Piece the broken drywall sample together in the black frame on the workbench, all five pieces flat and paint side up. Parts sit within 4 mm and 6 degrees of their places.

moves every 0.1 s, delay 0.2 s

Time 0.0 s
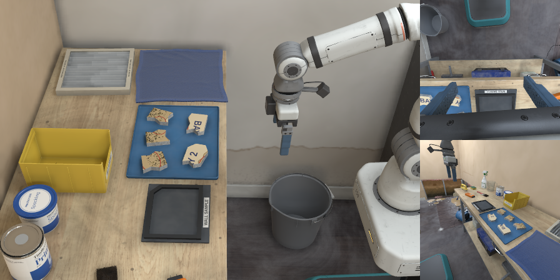C543 R544738508501600500504500400110e633653510

hold
B503500500
B512500500
B523500500
B533500500
B540500500
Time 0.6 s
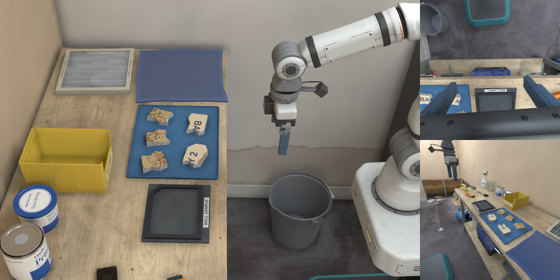C543 R542738508500600500504500400110e632653510

B545500500
B545500500
B541500500
B534500500
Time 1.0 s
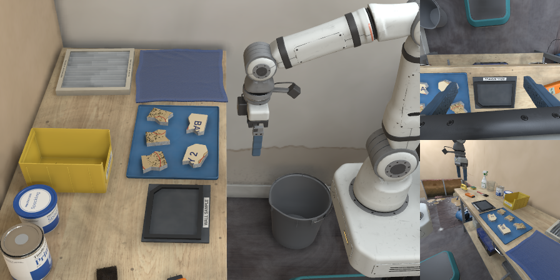C543 R524738507501600500504500400110e616653510

B525500500
B513500500
hold
hold
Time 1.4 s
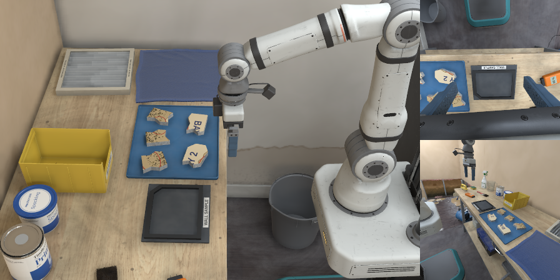C543 R511738507501600500504500400110e602653509

hold
hold
R495504507500504500484
R489508516500510500468
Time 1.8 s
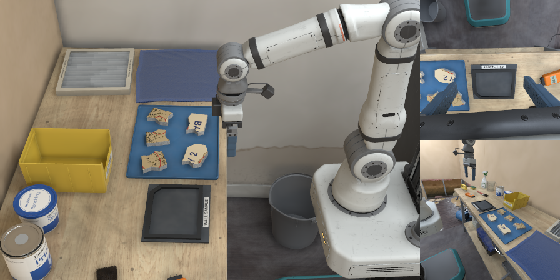C543 R511738507501600500504500400110e601653509

R478516528500518500500
R471523538500524500500
R467528545500528500500
R465530548500530500500
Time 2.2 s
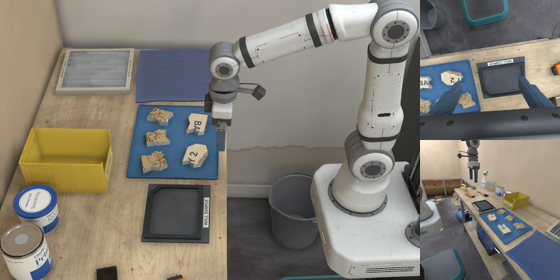C543 R506743515501600500486500401089e595653509

R463531548501531501500
R463532548501531501500
R464532548501530501500
R464532549500530501500
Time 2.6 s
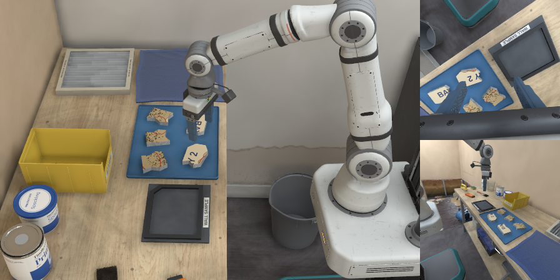C543 R490757537501600500442501418078e572658517

R464532549500531501500
R464532549500531500500
R463532548501531500500
R463532548501531500500
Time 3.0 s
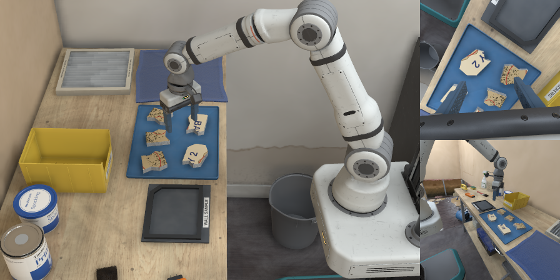C543 R478769555501600499416500446078e558665525

R464532547501530501500
R466532546501528501500
R472532538501524501500
R479531528500518501500
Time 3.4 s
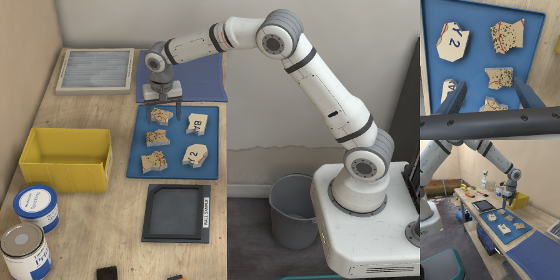C543 R462784577501600500400501490078e538684540

R488529515500510501500
R495525506
R499519500
R500512499501500500500
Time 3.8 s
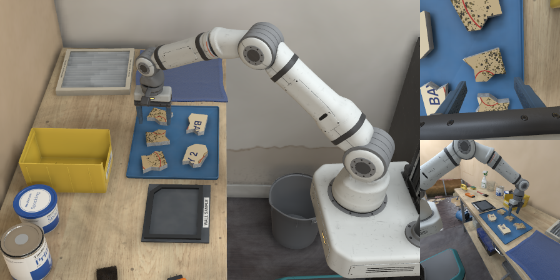C543 R456796584501600500400501507078e531695546

R500506500
hold
hold
hold
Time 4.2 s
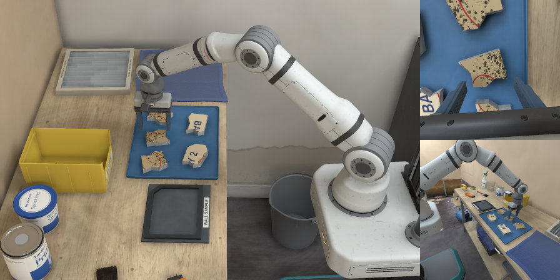C543 R456799584501600500400501507078e530697546

hold
R500502499
R500505498
R500508498
R500509498
R501510498
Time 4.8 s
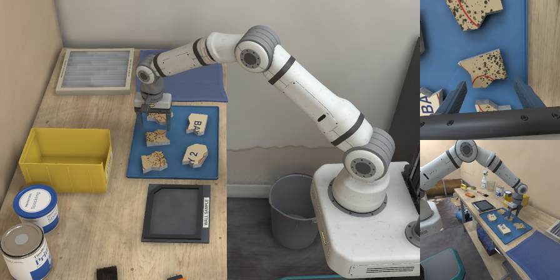C543 R456800584501600500400501507078e530697546

R501510498499500500460
R500507499499500500460
R500503501500500500460
R500500501500500500460
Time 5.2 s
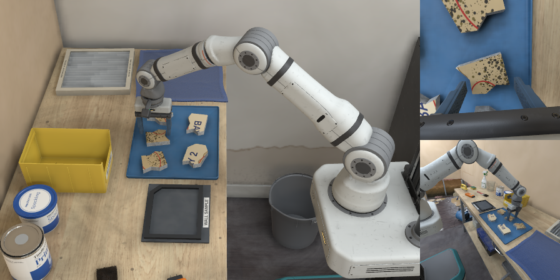C543 R457805583501600500400501507070e528699547

R500500500500500500490
R500500500500500500490
R500500500500500500490
hold
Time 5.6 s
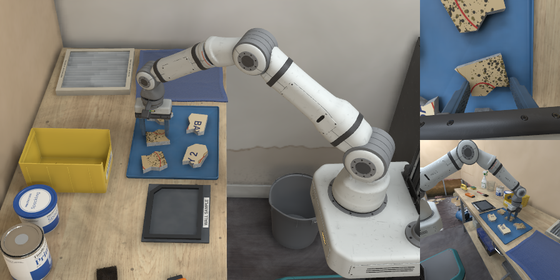C543 R456805583501600500400501507064e528699547

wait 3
R500493500
R500485499500499500500
R502475496500495500500
R504471491500489500500
R508474481500477500500
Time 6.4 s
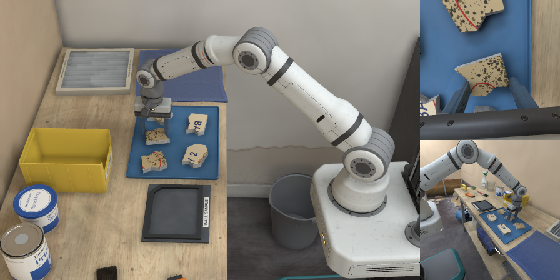C543 R456801583501600500400501506064e530696546

R512483471500466500500
R515492465500458500500
R516497462500454500500
R516500461500452500500
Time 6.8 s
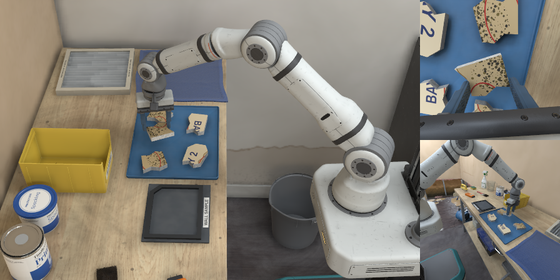C543 R459793576501600500403501477064e534689541

R516500460500451500500
R516500460500451500500
R516500461500451500500
R516500461500451500500
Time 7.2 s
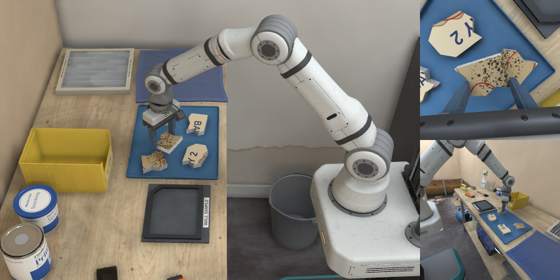C543 R465792560500600500438500421064e538681533

R517499461500451499500
R517499460500451499500
R516500460500452500500
R516500460500452500500
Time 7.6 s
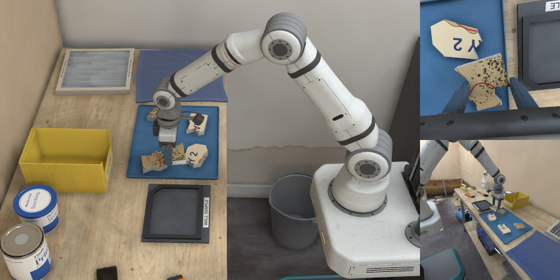C543 R471792544500600500503500400064e543675525

R516500461500451500500
R516500462500452499500
R515500464500455499500
R512503469500462500500
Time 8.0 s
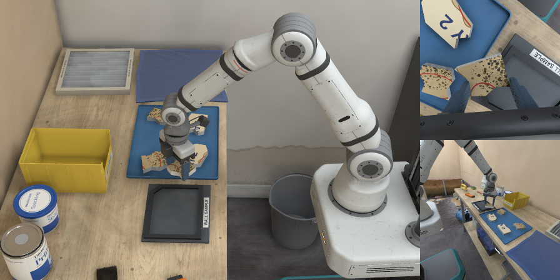C543 R479792525500600500573500431064e548670515

R510507477500471500500
R506511488500484500500
R502512496
R500510500
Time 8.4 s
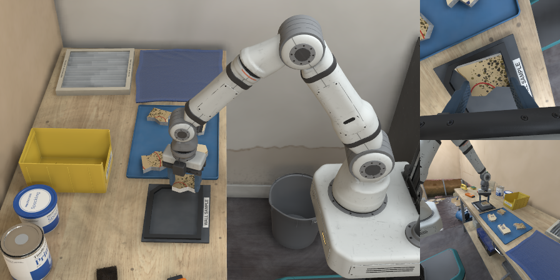C543 R483793515501600501596500471064e549669511

R500507500500500500500
R500503500
R500501500
hold
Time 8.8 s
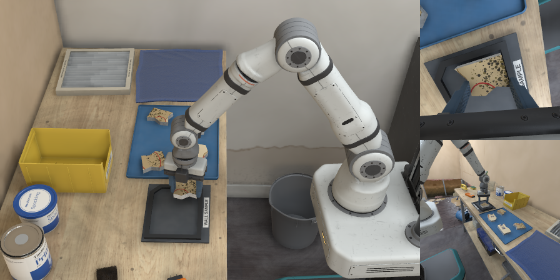C543 R483798513501600501597499476064e547671511

hold
R501502500
R501504500
R501507500
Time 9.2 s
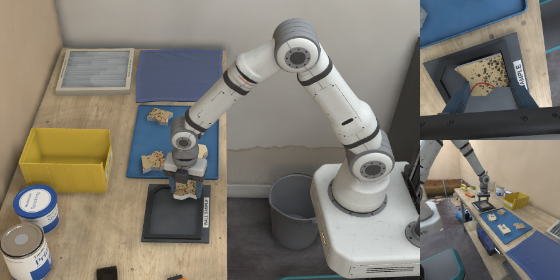C543 R483798513501600501597499476064e547671511

R500509500
R500509500
R500508500
R501506500
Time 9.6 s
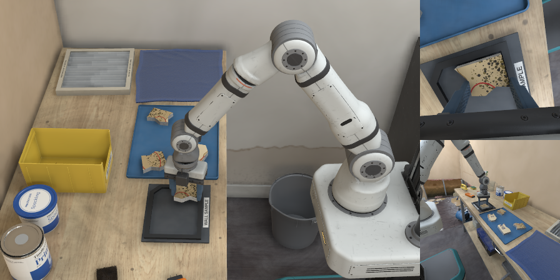C543 R483802513501600501597499476064e545672511

R502504501
R502502502
R502501502
R501501501
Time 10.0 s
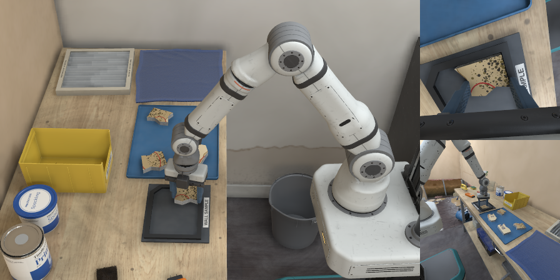C543 R484804514501600501597499476064e544673511

hold
hold
R500501500500500500510
R500501500500500500508
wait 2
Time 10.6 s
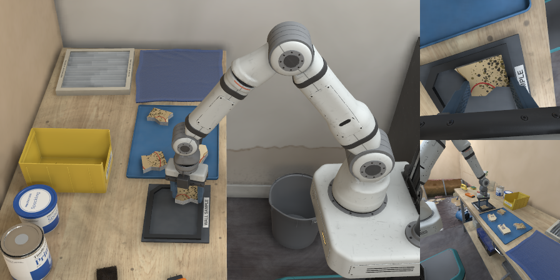C543 R484804514501600501597499476070e544673511

hold
hold
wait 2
R500492500
R500484500
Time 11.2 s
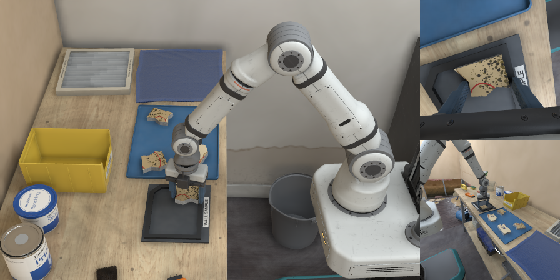C543 R484804514501600501597499476072e543673511

R499475502500499500500
R496472506500498500507
R487476517500494500500
R477484529500490500515
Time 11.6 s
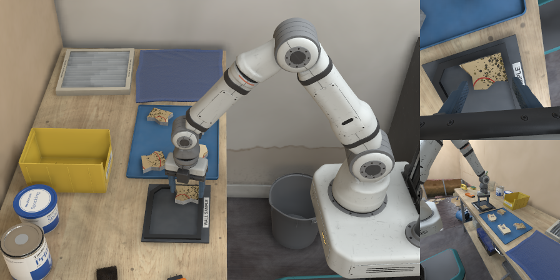C543 R484797514501600501597499476072e547671511

R468493541500486500500
R463498547500484500500
R462500550500483500500
R463501548500483500500
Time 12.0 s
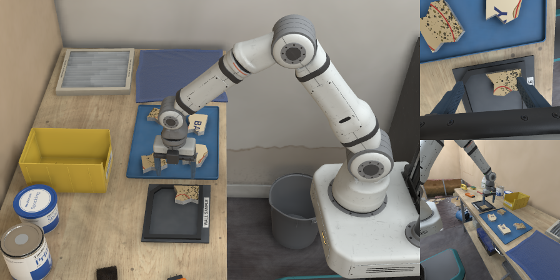C543 R474791528501600500600499492087e546671516

R469506540500486501500
R477511529500489501500
R488517516
R495520506
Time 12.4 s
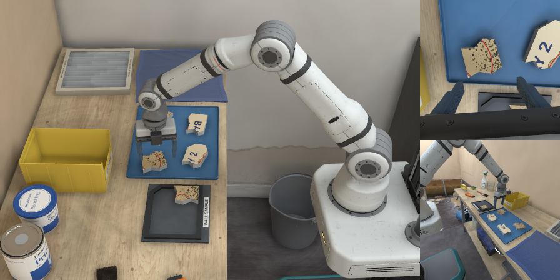C543 R460793547501600499599499515087e535683527

R499518501
R500512500
R500506500
hold
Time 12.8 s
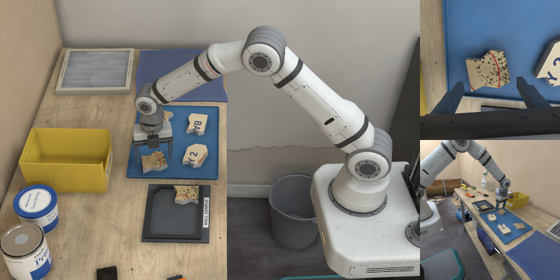C543 R458800549501600500599499517087e532686529

hold
hold
R501503500500499500500
R501507499
R501509499
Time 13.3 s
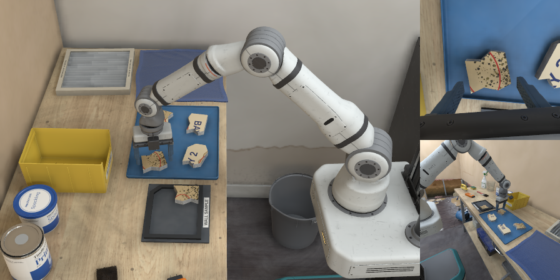C543 R458801549500600500599500517087e531687529

R500509500500500500460
R500506500500500500460
R500503500500500500460
R500500500500500500460
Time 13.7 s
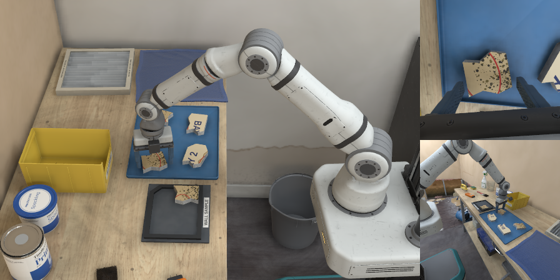C543 R458805548501600500598499517078e530689529

R500500500500500500490
R500500500500500500490
R500500500500500500490
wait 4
R501493500
R501485499
R503475495500501500500
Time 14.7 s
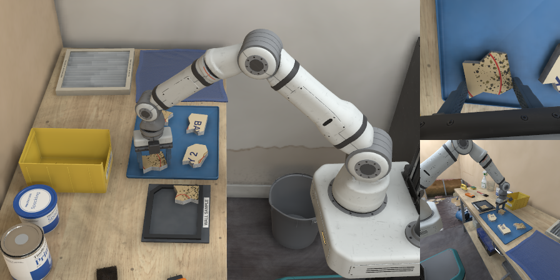C543 R458805548501600500598499517074e530688529

R506471488500503500500
R512475475500505500500
R519483463500508500500
R524492453500509499500
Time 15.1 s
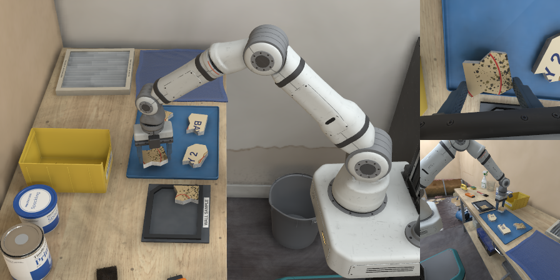C543 R459797546501600500599499516074e534684527

R525497449500510500500
R526500448500511500500
R527500448500511500500
R526500448499511499500
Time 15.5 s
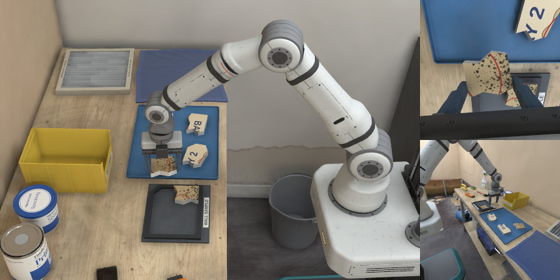C543 R469792526500600501600500501074e543674515

R524500451499510500500
R520503459499508500500
R516507470500506500500
R509510483
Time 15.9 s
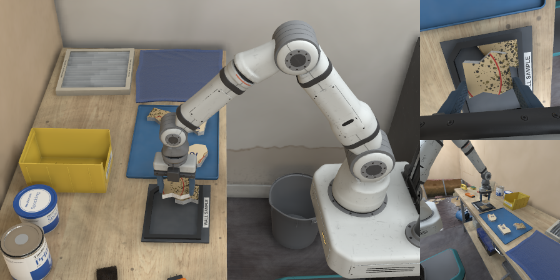C543 R478792507500600500599500488074e547670508

R503512494
R500510499
R500507501499501500500
R500504500
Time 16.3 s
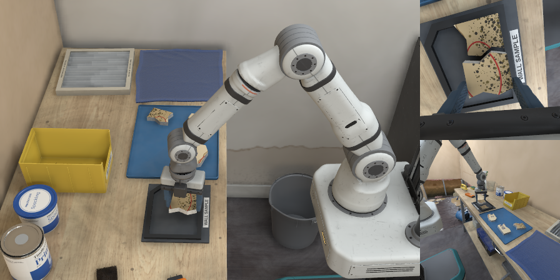C543 R482797499501600501598500483074e547671504

R500502501500500500500
R500500500
hold
hold
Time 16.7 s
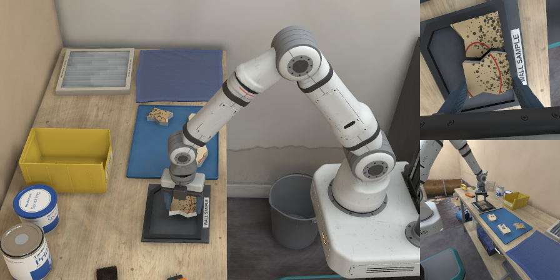C543 R482798499500600500598500482074e546671504

hold
R500501500
R501502501
R501505501
R500507500
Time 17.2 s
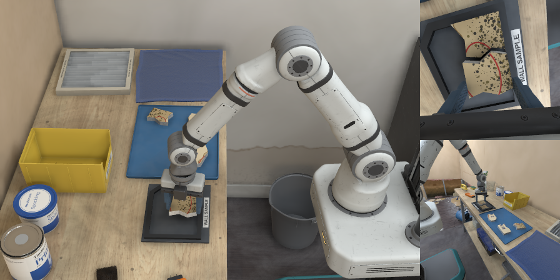C543 R482798499500600500598500482074e546671504

R499506500
R499504501
R500504501
R500506501
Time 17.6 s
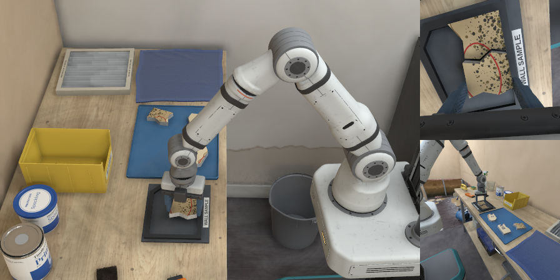C543 R482801499501600500598499482074e545672504

R501506501
R502505501
R502502501
R501501501
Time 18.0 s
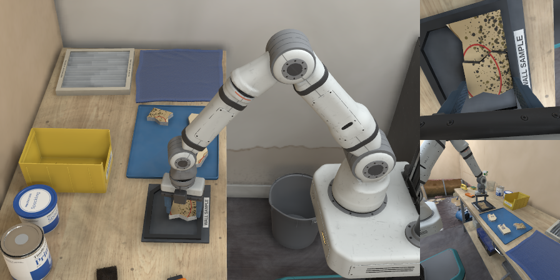C543 R482803499501600500598499482074e543673504

hold
hold
hold
R500500499500500500510
